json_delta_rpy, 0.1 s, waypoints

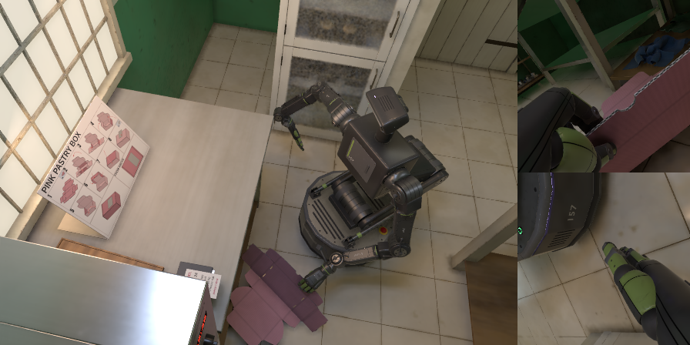R -19 -488 336, -91 40 -12, 28 35 -89, 30, tips 56 104 74, 27 144 97, 4 153 102, -18 145 97, -40 124 85. L 437 226 189, 43 -9 -90, -88 -24 -40, 0, tips 16 -43 123, 21 -55 125, 5 -54 124, -12 -52 121, -28 -53 109. Base. Camera 987 644 2075, -29 -48 -83, -89 46 4

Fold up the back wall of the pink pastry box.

{"right": {"position": {"x": 0.3, "y": -0.4, "z": 0.4}, "rotation": {"roll": 0.4, "pitch": -0.5, "yaw": 0.2}, "index": {"index_x": -0.1, "index_y": -0.5, "index_z": 0.6}, "middle": {"middle_x": 0.0, "middle_y": -0.1, "middle_z": 0.1}, "ring": {"ring_x": 0.1, "ring_y": 0.0, "ring_z": 0.0}, "little": {"little_x": -0.2, "little_y": 1.2, "little_z": -1.0}}, "left": {"position": {"x": -14.7, "y": 10.6, "z": 39.3}, "rotation": {"roll": 0.6, "pitch": 0.0, "yaw": 0.0}, "thumb": {"thumb_x": 1.8, "thumb_y": -24.0, "thumb_z": -12.2}, "index": {"index_x": -1.9, "index_y": 17.4, "index_z": -8.7}, "middle": {"middle_x": 0.1, "middle_y": 6.1, "middle_z": -3.0}, "ring": {"ring_x": 0.1, "ring_y": 3.1, "ring_z": -1.4}, "little": {"little_x": 0.1, "little_y": -0.9, "little_z": 0.0}}, "base": {"forward": 0.1, "left": 0.0, "turn_left": 0.0}}
